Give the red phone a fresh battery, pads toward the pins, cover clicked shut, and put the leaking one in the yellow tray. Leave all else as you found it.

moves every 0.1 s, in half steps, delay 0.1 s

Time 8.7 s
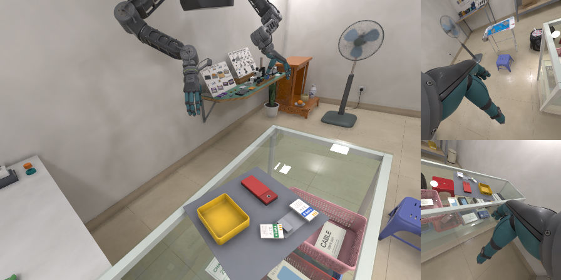C532 R479580448507600493493493400096t515488623i521606624m504606625r487607622e406492516 L579575518492599493401493512096t515512623i521394624m504394625r487393622e592511609

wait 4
Re496502499 Le502508500
R500498500 L500498500
Re495506497 Le506512499
Re495506497 Le506512499
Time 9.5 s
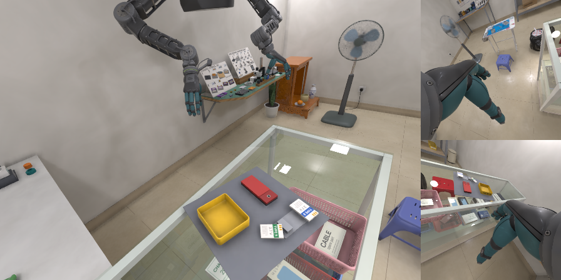C532 R479580448507600493493493400096t515488623i521606624m504606625r487607622e406492516 L579575518492599493401493512096t515512623i521394624m504394625r487393622e592512609

Re495510497 Le506518499
Re494508499 Le506516499
Re492510498 Le506518499
Re493510496 Le506520499
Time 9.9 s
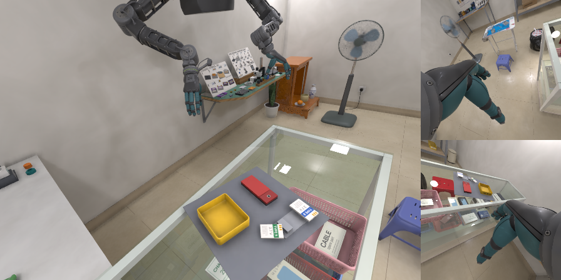C532 R479580448507600493493493400096t515488623i521606624m504606625r487607622e404494515 L579575518492599493401493512096t515512623i521394624m504394625r487393622e593515609

Re493512496 Le506522499
Re492514498 Le507522497
Re492516500 Le509524498
Re492516500 Le509526498
